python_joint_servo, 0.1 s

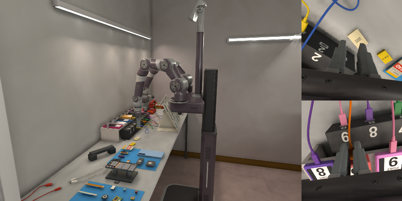R joints 23 46 30 72 0 32 -21, 474 -364 926, -1 0 -100, 2 100 0, 12. L joints -16 32 44 90 1 14 42, 393 93 907, 0 0 -100, -46 89 0, 24. Torso joints 824. Base. Camera -115 1484 1408, 27 -94 -20, -96 -28 -1
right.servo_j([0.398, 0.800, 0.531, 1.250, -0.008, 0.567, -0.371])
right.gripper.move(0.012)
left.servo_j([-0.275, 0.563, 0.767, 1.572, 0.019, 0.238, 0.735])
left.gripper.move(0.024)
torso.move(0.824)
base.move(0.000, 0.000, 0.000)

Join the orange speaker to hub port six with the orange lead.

right.servo_j([0.397, 0.808, 0.527, 1.240, -0.004, 0.567, -0.375])
right.gripper.move(0.000)
left.servo_j([-0.275, 0.565, 0.766, 1.570, 0.019, 0.240, 0.734])
